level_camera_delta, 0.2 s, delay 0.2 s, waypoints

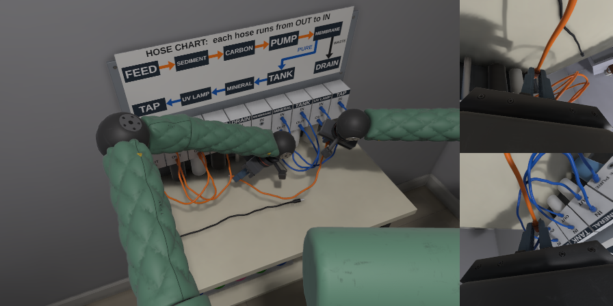R 306 827 865, -7 82 56, -89 -31 34, 11. L 2 933 805, -66 75 3, -45 -35 -82, 10. Camera 1827, -2 71 70, 100 3 0

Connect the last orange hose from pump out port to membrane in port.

R427473530502467511489 L484485534491532506490
